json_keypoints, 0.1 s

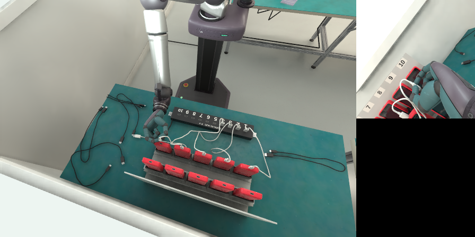R 750 -43 175, 70 72 1, 72 -70 0, 0, tips 18 37 105, 18 57 110, 7 45 63, -10 43 56, -22 41 51. Base. Camera 914 108 754, -42 -18 -89, -29 96 -6
{"arm": {"points": [666.2, -128.7, 174.4, 742.6, -35.6, 175.2, 756.9, -49.5, 175.2], "thumb": [18.1, 37.5, 105.0], "index": [18.2, 56.5, 109.9], "middle": [6.5, 45.1, 62.7], "ring": [-9.8, 43.2, 56.2], "little": [-22.1, 41.3, 51.2]}, "base": [0.0, 0.0, 0.000]}

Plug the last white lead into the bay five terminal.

{"arm": {"points": [687.0, -143.4, 174.6, 739.5, -35.0, 174.3, 756.9, -45.3, 174.3], "thumb": [19.9, 53.8, 95.4], "index": [23.1, 37.3, 95.5], "middle": [6.5, 45.3, 63.4], "ring": [-9.9, 42.6, 56.6], "little": [-21.8, 41.3, 51.2]}, "base": [-0.1, 0.0, 0.000]}
